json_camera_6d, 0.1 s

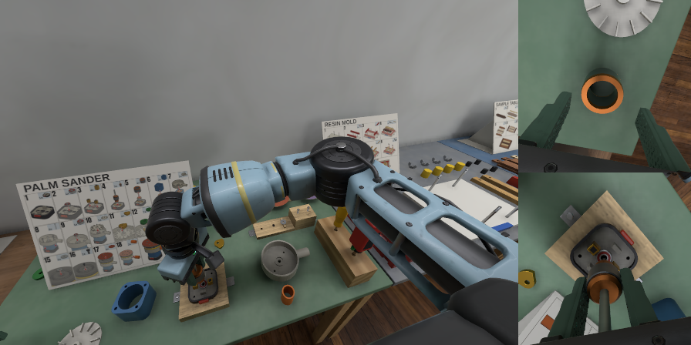R -156 247 453, 0 80 61, -24 59 -77, 33. L -520 354 338, 0 81 59, 27 56 -78, 69. Base. Head -16 36. Camera 566, 0 -80 -59
{"right": {"position": [-0.156, 0.247, 0.453], "rotation": [0.970, 0.143, -0.194, -0.241, 0.589, -0.772], "gripper": 0.033}, "left": {"position": [-0.520, 0.354, 0.338], "rotation": [0.962, -0.159, 0.222, 0.273, 0.564, -0.779], "gripper": 0.069}, "base": [0.000, 0.000, 0.000], "head": [-0.280, 0.637]}

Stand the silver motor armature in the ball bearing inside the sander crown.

{"right": {"position": [-0.154, 0.248, 0.454], "rotation": [0.970, 0.135, -0.201, -0.241, 0.584, -0.775], "gripper": 0.020}, "left": {"position": [-0.520, 0.354, 0.338], "rotation": [0.962, -0.159, 0.222, 0.273, 0.564, -0.779], "gripper": 0.069}, "base": [0.000, 0.000, 0.000], "head": [-0.279, 0.637]}
